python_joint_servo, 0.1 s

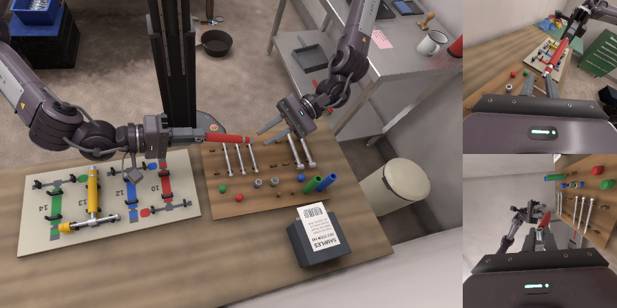R joints 24 41 -44 94 -49 29 -65, 436 5 1013, 0 98 -17, -1 -17 -98, 17. L joints 25 73 -61 102 -18 35 56, 440 178 972, 27 -89 -37, -89 -38 27, 22. Torso joints 841. Base. Camera 754 -50 1522, -44 21 -87, 23 97 11
right.servo_j([0.413, 0.710, -0.768, 1.643, -0.852, 0.500, -1.139])
right.gripper.move(0.017)
left.servo_j([0.441, 1.275, -1.073, 1.774, -0.314, 0.616, 0.985])
left.gripper.move(0.022)
torso.move(0.841)
base.move(0.000, 0.000, 0.000)

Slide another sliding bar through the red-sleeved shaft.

right.servo_j([0.557, 0.762, -0.810, 1.778, -0.989, 0.210, -0.975])
right.gripper.move(0.000)
left.servo_j([0.468, 1.262, -1.059, 1.912, -0.417, 0.232, 1.197])
